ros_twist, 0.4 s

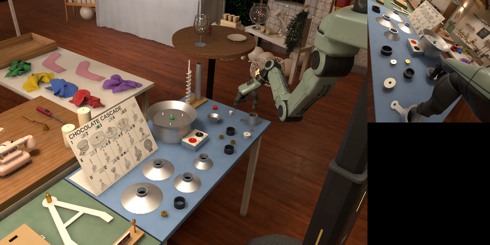R 569 -248 128, 0 0 -100, 65 76 0, 54, tips 20 6 149, 19 106 150, 8 52 90, -13 48 80. Base. Camera -352 1136 1113, 59 -58 -56, -69 -72 3

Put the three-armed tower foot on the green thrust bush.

twist: {linear: {x: -0.062, y: -0.112, z: -0.037}, angular: {x: 0.01, y: -0.02, z: 0.00}}
gripper: {position: 0.054}
thumb: {thumb_x: 0.000, thumb_y: 0.000, thumb_z: 0.000}
index: {index_x: 0.000, index_y: 0.000, index_z: 0.000}
middle: {middle_x: 0.000, middle_y: 0.000, middle_z: 0.000}
ring: {ring_x: 0.000, ring_y: 0.000, ring_z: 0.000}
cmd_vel: {linear: {x: 0.000, y: 0.000}, angular: {z: 0.000}}
